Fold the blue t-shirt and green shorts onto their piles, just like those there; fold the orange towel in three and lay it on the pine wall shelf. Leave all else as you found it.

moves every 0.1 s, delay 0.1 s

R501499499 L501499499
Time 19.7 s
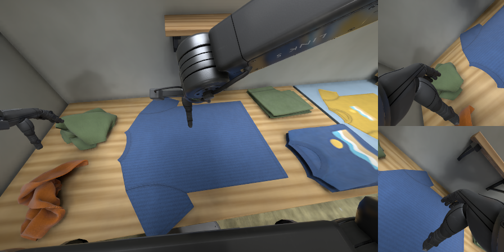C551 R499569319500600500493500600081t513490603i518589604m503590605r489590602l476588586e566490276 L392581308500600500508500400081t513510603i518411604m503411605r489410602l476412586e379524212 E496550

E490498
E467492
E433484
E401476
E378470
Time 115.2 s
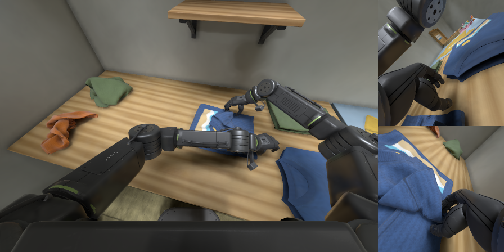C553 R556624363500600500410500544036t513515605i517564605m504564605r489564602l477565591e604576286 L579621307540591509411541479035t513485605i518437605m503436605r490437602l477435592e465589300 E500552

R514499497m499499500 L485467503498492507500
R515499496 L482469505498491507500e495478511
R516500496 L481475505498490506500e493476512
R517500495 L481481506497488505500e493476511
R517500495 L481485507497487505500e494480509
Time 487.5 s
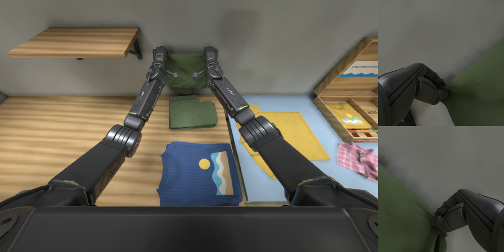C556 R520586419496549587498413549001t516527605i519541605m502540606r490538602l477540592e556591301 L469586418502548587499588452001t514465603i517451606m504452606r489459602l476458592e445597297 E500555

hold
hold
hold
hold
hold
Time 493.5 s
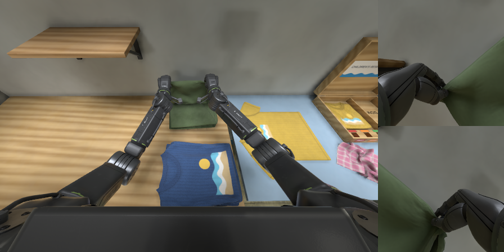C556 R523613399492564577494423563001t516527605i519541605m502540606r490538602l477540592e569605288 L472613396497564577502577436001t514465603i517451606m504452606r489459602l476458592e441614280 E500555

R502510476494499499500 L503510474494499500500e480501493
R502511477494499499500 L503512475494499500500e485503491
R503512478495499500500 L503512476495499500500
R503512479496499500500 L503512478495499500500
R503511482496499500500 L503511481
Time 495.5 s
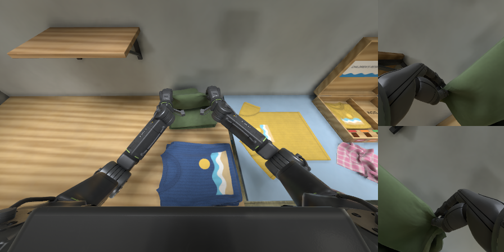C556 R525622385492573568491432572001t516527605i519541605m502539606r490538602l477540592e580608280 L474622380496573568504568427001t514466603i517451606m504452606r489459602l476458592e433619272 E500555

R503514484496500500500 L502513483496499500500
R502515482495499500500e509501493 L502516481496499500500
R502517481495499499500e509501492 L503516480495500500500
R502517480495499499500e509501492 L503518478495500500500
R502518479494499499500 L503518478494499499500
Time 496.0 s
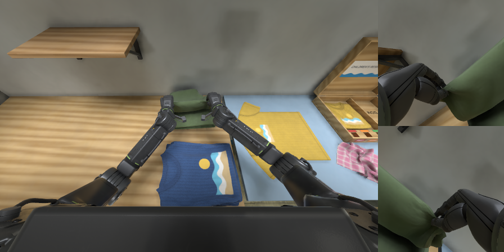C556 R526628378491577563489436576000t516527605i519541605m502539606r490538602l477540592e584609276 L475629373495577564505564423001t514466603i517451606m504452606r489459602l476458592e433621267 E500555

R503519479494500499500 L502519477494499499500
R503518479494499499500 L502519478494499499500
R502518479494499499500 L502518478494499500500e497504489
R502517480494499499500 L502518479494499500500
R502517481494500499500 L502516481494500500500
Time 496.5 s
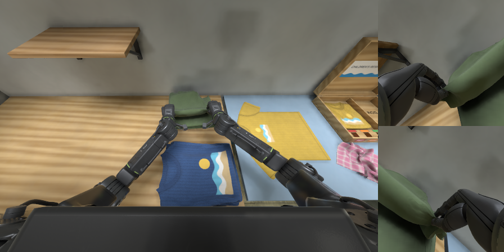C556 R527637370491582557488443581001t516527605i519541605m502539606r490538602l477540592e587610272 L476637364496582557507557418001t514466603i517452606m504452606r489459602l476458592e433624261 E500555

R502515483495500499500 L503515482494500499500
R501513485495500499500 L502513484495500499500
R501511487496500499500 L501511486496499500500
R501507490 L501507490
L500503495499500500500
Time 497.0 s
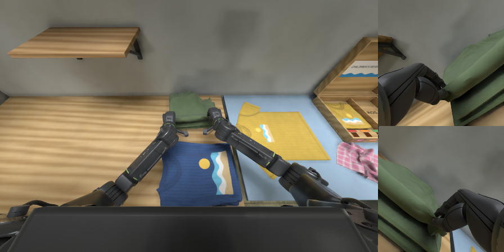C556 R528643363492586550487449585001t516527605i519541605m502539606r490538602l477540592e589611269 L477643357496586551508551414001t514466603i517452606m504452606r489459602l476458592e432625257 E500555

L500500498
R500499499
hold
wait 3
R499500500
hold
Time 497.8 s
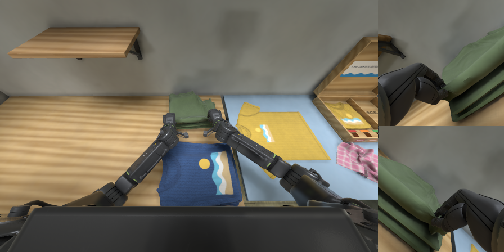C556 R528644362493587549487450586001t516527605i519541605m502540606r490538602l477540592e590611268 L477644356496587550508550414001t514466603i517452606m504452606r489459602l476458592e432625256 E500555

hold
hold
R500501498 L500501498
R500502497 L500502497
R500504496 L500504495
R500505494 L500505494
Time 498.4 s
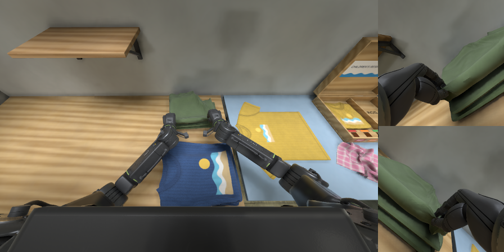C556 R528645362493587550487450586001t516527605i519541605m502539606r490538602l477540592e589612268 L477645356496587550508550414001t514466603i517452606m504452606r489459602l476458592e432626256 E500555

R500506494 L500507494
R501507493 L500507494
R501506494 L500506495
R500505495 L500504495
R500503497
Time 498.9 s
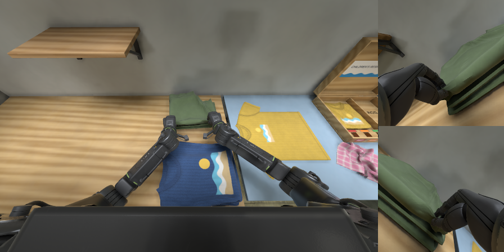C556 R528647360493587550487450585001t516527605i519541605m502540606r490538602l477540592e589613266 L477647354496587550508550414001t514466603i517452606m504452606r489459602l476458592e432626254 E500555

L500501498
hold
L500500499
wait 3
R500499498t500527489i497487494m502494496r499502501l499502501 L500499498t501481491i499513494m500508496r500498501l500498500
R500499497t499512495i499501499m501505499r499508501l498508502 L500499497t500495497i500502498m500498498r500491501l498491501
R500498496t497495499i499516501m500519501r499521501l499521501 L500498496t499513501i500489500m500488499r499482501l499481501
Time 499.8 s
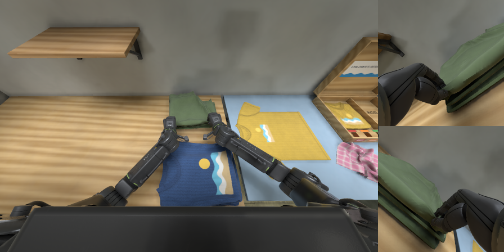C556 R528648359493587550487450586001t516527605i519541605m502540606r489539603l476541592e589613265 L478648353496587550508550414002t514466603i517451606m504452606r489458602l476457592e432626253 E500555

R500498495t497488499i499521500m500521499r500520500l501521500 L500498495t499519501i501485500m500487499r500480500l501480500
R500497496t497484500i499520499m502518499l501516499 Lt499521501i500485500m500486500
R500497496t499490500i499512499r501509499l501506499 L500498496t499512501i500493500m500493501l501493499
R500498497i500504500m501503500l501504499 L500498496t500504500l501497499
R500498496t500500501e504497501 L500498496t500499500i500501500
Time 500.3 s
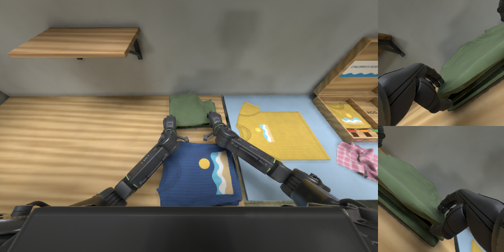C556 R529648358493587549487450586037t512514604i517564605m504564605r489562603l476563592e590613265 L478648352496587550508550414038t513486604i517435605m504436605r489437602l477435592e432626252 E500555

R500498496 L500498496m500501500
R500497496t500501500 L500498496
R500498496 L500497496
R500498496
R501498496 L500498496
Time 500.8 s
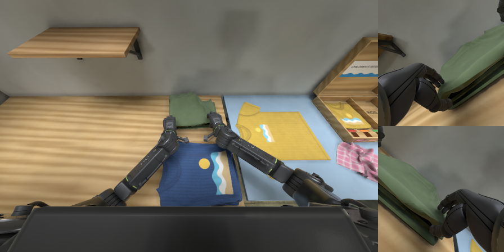C556 R529647357493587549487450586036t513515604i518564605m503564605r490564602l477566592e591612265 L478647351496587550508550414036t513485604i517436605m504436606r489436602l477434591e431627251 E500555

R501497496 L500497496
R500491494 L500491494
R500484493 L499485493
R499477491 L499478491
R499473490 L500473489e494498501
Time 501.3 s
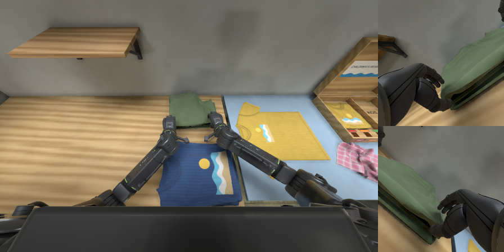C556 R529644355493587549487450586036t513515604i518564605m503564605r490564602l477566592e592612264 L478644349496587550508550414036t513485604i517436605m504436606r489436602l477434591e431627250 E500555

R500470489 L500470488
R500470488 L500470489
R500472489 L500472490
R499476491 L500476491
R499484494 L500484493
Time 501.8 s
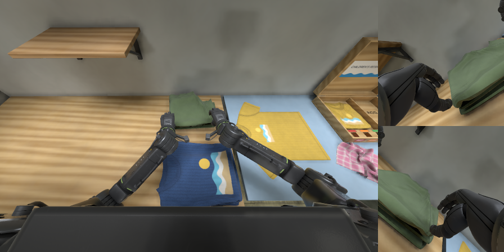C556 R529632351493587550487450586036t513515604i518564605m503564605r490564602l477566592e596609264 L478632345496587550508550414036t513485604i517436605m504436606r489436602l477434591e429626251 E500555

hold
R500497498
hold
hold
L499499499 B500502500
B500506502
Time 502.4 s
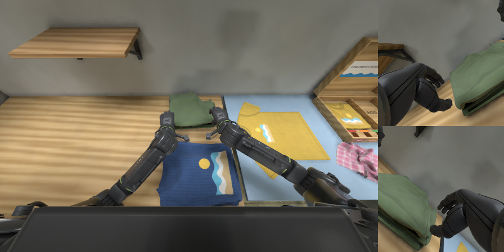C556 R529629350493587549487450586036t513515604i518564605m503564605r490564602l477566592e597608264 L478629343496587550508550414036t513485604i517436605m504436606r489436602l477434591e429626251 E500555

B500513504
R497499499 B499521505
B499529507
B499535509
B499541511
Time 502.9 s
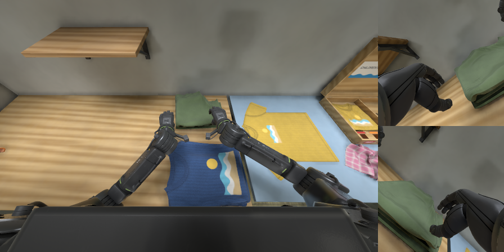C556 R528629350493587549487450586036t513515604i518564605m503564605r490564602l477566592e598608264 L477629343496587550508550414036t513485604i517436605m504436606r489436602l477434591e430626251 E500555

B498547512
B498553513
B497557514
B497562516
B497566517
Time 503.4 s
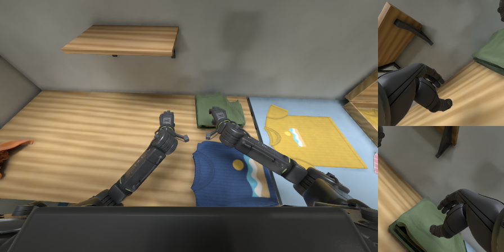C556 R529629350493587549487450586036t513515604i518564605m503564605r490564602l477566592e600608264 L477629343496587550508550414036t513485604i517436605m504436606r489436602l477434591e432626251 E500555

B497569518
B497571518
B497573519
B497574519
B497574519
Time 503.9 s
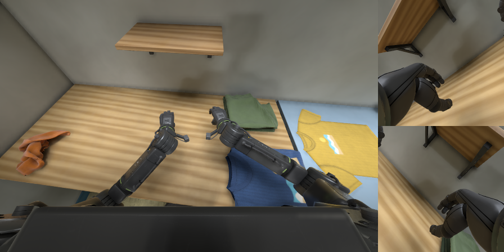C556 R529629350493587549487450586036t513515604i518564605m503564605r490564602l477566592e601608263 L478629343496587550508550414036t513485604i517436605m504436606r489436602l477434591e433626251 E500555

B497573519
B497572519
B497571518
B497568517
B497565517
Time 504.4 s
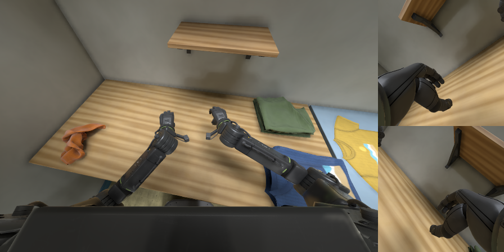C556 R529629350493587549487450586036t513515604i518564605m503564605r490564602l477566592e602608263 L478629343496587550508550414036t513485604i517436605m504436606r489436602l477434591e433626251 E500555

B497561516
B498556514
B498551513
B498545512
B498539510
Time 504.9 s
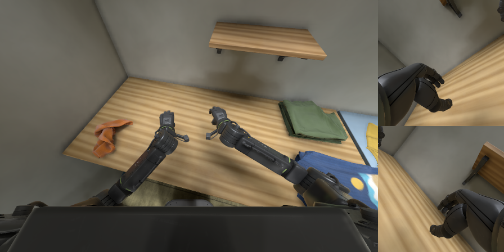C556 R529629350493587549487450586036t513515604i518564605m503564605r490564602l477566592e601608264 L478629343496587550508550414036t513485604i517436605m504436606r489436602l477434591e433626251 E500555

B499533508
B499527507
B500519505
B500512503
hold
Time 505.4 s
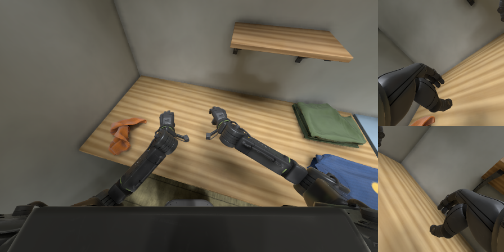C556 R529629350493587549487450586036t513515604i518564605m503564605r490564602l477566592e599608264 L478629344496587550508550414036t513485604i517436605m504436606r489436602l477434591e431626251 E500555

hold
L502499499
hold
hold
hold
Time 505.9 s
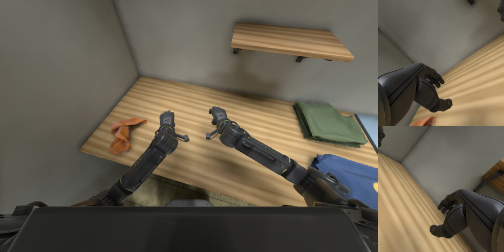C556 R529629350493587549487450586036t513515604i518564605m503564605r490564602l477566592e597608264 L478629344496587550508550414036t513485604i517436605m504436606r489436602l477434591e429626251 E500555

L490500504497502500500t500506500i500495500m500495499r500494500l500497500
L480500509495505500500t500511500i500489500m500489499r500488500l500490500
L470499514492507500500t500511500i500489500m500489500l500490500
L465500517491509500500l500493499
L461501518489509500500
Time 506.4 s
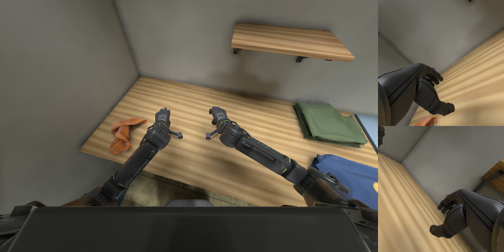C556 R529629350493587549487450586036t513515604i518564605m503564605r490564602l477566592e597608264 L471630347498590544503544410056t513495604i517426606m504426605r489426602l477424591e424624253 E500555

L459502520488510500500r500499500
L457503520487511501500
L456504521487511501500
L455505520487508500500
L456508520487504500500
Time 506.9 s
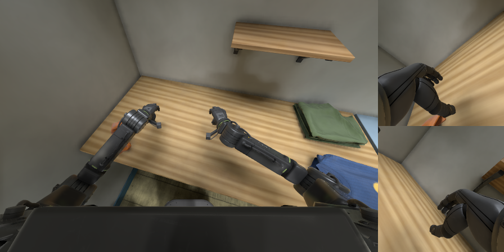C556 R529629350493587549487450586036t513515604i518564605m503564605r490564602l477566592e598608264 L455632355502596528488528405060t513497604i517425605m504425605r489424602l477423591e409615260 E500555

L458512518487501501500
L461516518487500502500
L464519516488500502500
L467521515489499501500
L471521512491499501500
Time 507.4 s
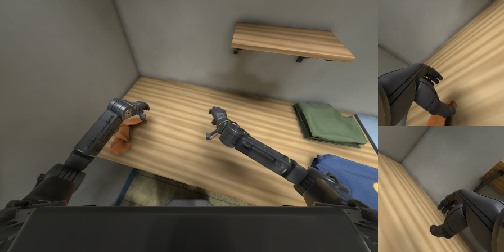C556 R529629350493587549487450586036t513515604i518564605m503564605r490564602l477566592e598608264 L438638362502600509486509401060t513497604i517425605m504425605r489424602l477423591e402607267 E500555

L475519510492499501500
L484513506
hold
hold
L500499499500500501500
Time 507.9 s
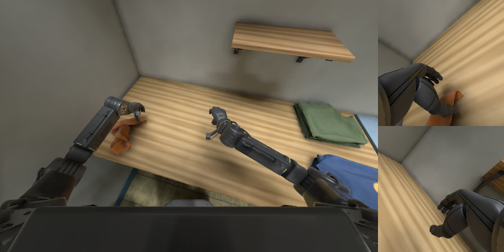C556 R529629349493587549487450586036t513515604i518564605m503564605r490564602l477566592e598608264 L430645366501600500487500401060t513497604i517425605m504425605r489424602l477423591e403604271 E500555

L500499499
hold
L500502499
L500507499
L500512499
L500517499
L500519500
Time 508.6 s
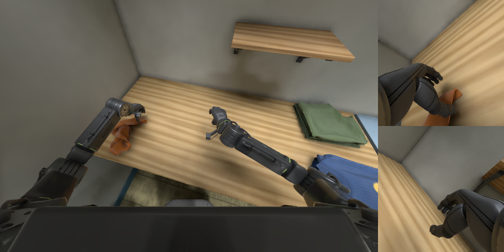C556 R529629350493587549487450586036t513515604i518564605m503564605r490564602l477566592e598608264 L429647366500600500486500401060t513497604i517425605m504425605r489424602l477423591e403605271 E500555

L500521499
L500521499
L500521499
L501520500
L501518500
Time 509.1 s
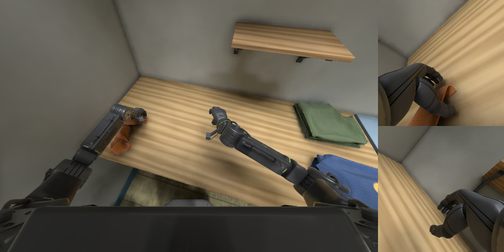C556 R529629350493587549487450586036t513515604i518564605m503564605r490564602l477566592e598608264 L429655366500600500486500401060t513497604i517425605m504425605r489424602l477423591e405607271 E500555

L500513499
L500507499
hold
hold
hold
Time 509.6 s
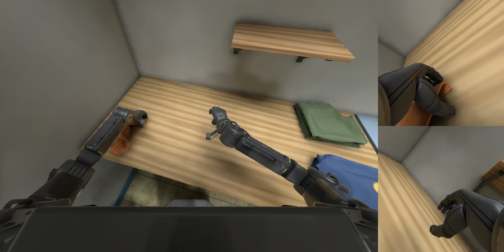C556 R529629350493587549487450586036t513515604i518564605m503564605r490564602l477566592e598608264 L429660366500600500486500401060t513497604i517425605m504424605r489424602l477423591e407608271 E500555

Lt500496500i500502500m500503500r500502500l500503501
Lt500494500i500504500m500505500r500504500l500505501
Lt500494500i500504500r500504500l500505500
Lt500494500i500504500m500505500r500504500l499502500
Lt500495500i500505500m500505500r500505500l499499499
Lt500495500m500505500r500505500l499498498
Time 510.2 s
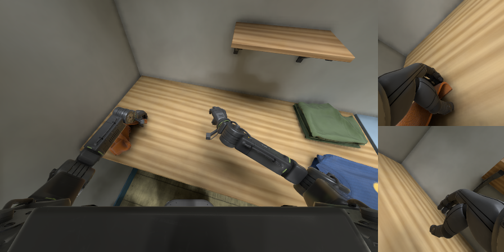C556 R529629350493587549487450586036t513515604i518564605m503564605r490564602l477566592e598608264 L429660366500600500486500401049t513490604i517429605m504428605r489429602l478432593e407608271 E500555

Li500505500m500505500r500505500
Lt500496500i500505500m500505500r500505500
Lt500496500i500505500m500505500r500505500l500502499
Lt500496500i500505500m500505500r500506500l500505500
Lt500496500i500505500m500505500r500506500l500506500
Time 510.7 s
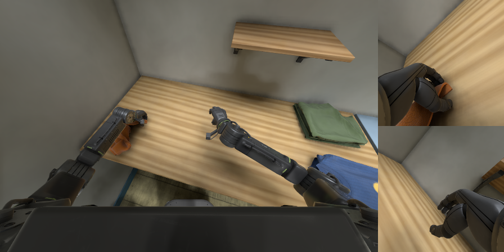C556 R529629350493587549487450586036t513515604i518564605m503564605r490564602l477566592e598608264 L429660366500600500487500401038t513485604i517434606m504436605r489437603l477431591e407608271 E500555

Li500506500m500505500r500506500l500506500
Lt500497500m500505500r500506500l500506500
Lt500496500i500506500m500505500r500506500l500505500
Li500507500m500505500r500506500l500505500
Lt500496500m500505500r500506500l500505500
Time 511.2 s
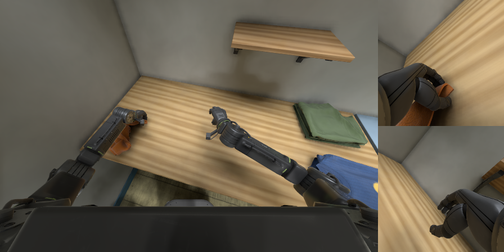C556 R529629350493587549487450586036t513515604i518564605m503564605r490564602l477566592e598608264 L429660366500600500487500401027t513480604i517438606m504444605r489446603l477440591e407608271 E500555

Lt500496500i500508499m500505500r500506500l500505500
Lt500496500i500508499m500505500r500506500l500505500
Lt499496500i500507499m500505500r500506499l500505500
Lt499496500i500505500m500505500r500506499l500504500
Lt499495500i500504500m500505500r500506500l500504500
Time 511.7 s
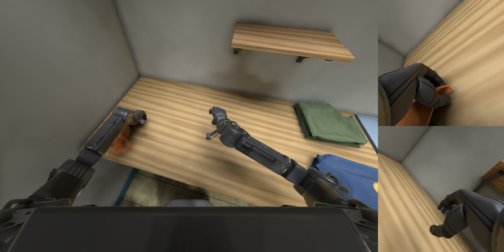C556 R529629350493587549487450586036t513515604i518564605m503564605r490564602l477566592e598608264 L429660366500600500487500401014t513476605i517448605m504451605r489455602l477448592e407608271 E500555

Lt499494500i500504500m500506500r500505500l500505500
Lt499493499i500505500m500506499r500504500
Lt500491499i500505500m500507499l500505500
Lt499495499i500506500m500508499l500505500
Li500507499m500506499l500505500
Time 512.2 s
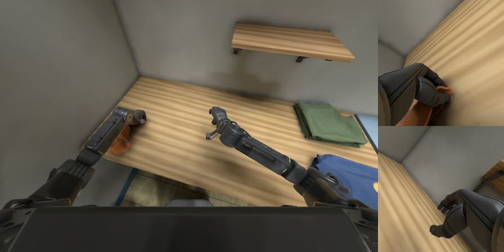C556 R529629350493587549487450586036t513515604i518564605m503564605r490564602l477566592e597608264 L429660366500600500486500401008t514474606i518453606m503454607r489461603l476455592e407608271 E500555

Li500508498m500501498l501504500
Lt499490497i500506498m500505497
Lt500479493i499510496m501508496
Lt502470487i498515493m501511495l500501500
Lt502468485i498517492m501511495
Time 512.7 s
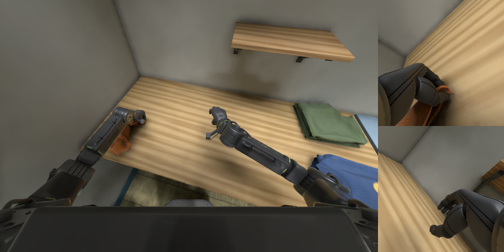C556 R529629350493587549487450586036t513515604i518564605m503564605r490564602l477566592e598608264 L429660366500600500486500401001t515471605i518457606m503457606r489461602l477460592e407608271 E500555

hold
hold
Lt502470485i498518492m503510495
Li499519491
Lt502469484
Lm503510495
Li498519491
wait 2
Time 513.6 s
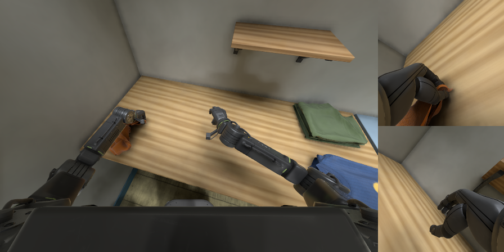C556 R529629350493587549487450586036t513515604i518564605m503564605r490564602l477566592e597608264 L429660366500600500486500401000t515469605i518457606m501459606r489461602l477460592e407608271 E500555

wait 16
L500492499501501498500
L500483499501501496500
L500474499502502495500e487492498
L500470498502502494500e486490498
L500467498503502494500
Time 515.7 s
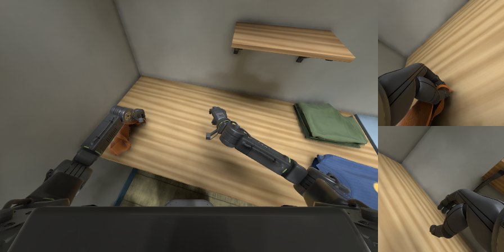C556 R529629349493587549487450586036t513515604i518564605m503564605r490564602l477566592e598608264 L429656366503600501485502401000t515468605i519457606m502460606r489461602l477460592e405607270 E500555

L501465499503502493500
L502463499503502493500
L501461499503502492500
L502460499503503492500
L501458499504503491500m503510495
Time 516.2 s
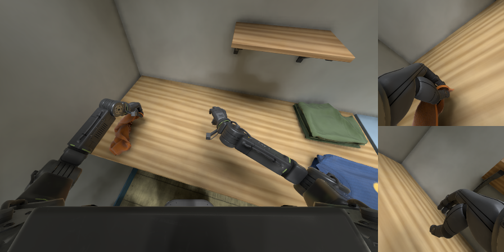C556 R529629350493587549487450586036t513515604i518564605m503564605r490564602l477566592e598608264 L430642366513599505483507402000t516468605i519457606m502460606r489461602l477460592e400603269 E500555

L503457498504505490500
L503455498505505489500
L504454498505506488500
L504456498505506489500
L503468498503505492500
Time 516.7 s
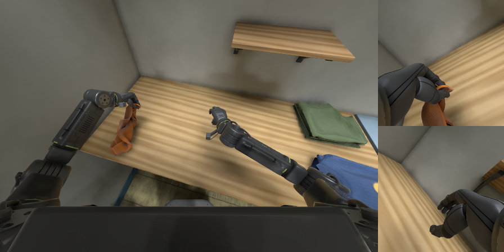C556 R529629350493587549487450586036t513515604i518564605m503564605r490564602l477566592e598608264 L432624366527596510478516404000t516468605i519457606m502460606r489461602l477460592e395599268 E500555

hold
L501493499501501498500
L501498499
hold
hold
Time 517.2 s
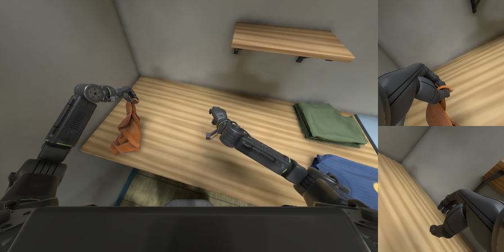C556 R529629350493587549487450586036t513515604i518564605m503564605r490564602l477566592e598608264 L432616366535593511476521405000t516468605i519457606m502460606r489461602l477460592e394597268 E500555

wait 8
L501496499500500499500
L503483499502502496500
L505468498503504492500
L506456498505506489500
L507452498506507488500
